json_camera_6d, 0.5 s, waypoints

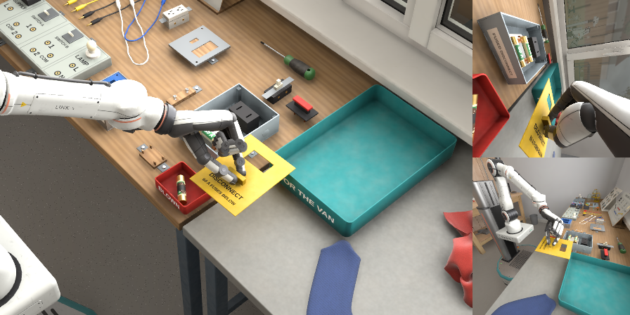R -2 31 1675, 52 83 21, 72 -56 40, 0, tips 20 51 177, 23 78 178, 9 63 90, -14 60 81, -31 59 73. Base. Camera 1394, 0 -66 -75
{"arm": {"position": [-0.002, 0.031, 1.675], "rotation": [-0.453, 0.059, 0.890, 0.722, -0.562, 0.404], "gripper": 0.000, "thumb": [0.020, 0.051, 0.177], "index": [0.023, 0.078, 0.178], "middle": [0.009, 0.063, 0.090], "ring": [-0.014, 0.060, 0.081], "little": [-0.031, 0.059, 0.073]}, "base": [0.000, 0.000, 0.000]}

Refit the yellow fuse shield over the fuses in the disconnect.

{"arm": {"position": [-0.025, -0.060, 1.755], "rotation": [-0.442, 0.061, 0.895, 0.720, -0.571, 0.394], "gripper": 0.000, "thumb": [0.022, 0.067, 0.172], "index": [0.025, 0.064, 0.173], "middle": [0.009, 0.064, 0.089], "ring": [-0.014, 0.061, 0.079], "little": [-0.030, 0.059, 0.073]}, "base": [-0.001, -0.001, 0.000]}
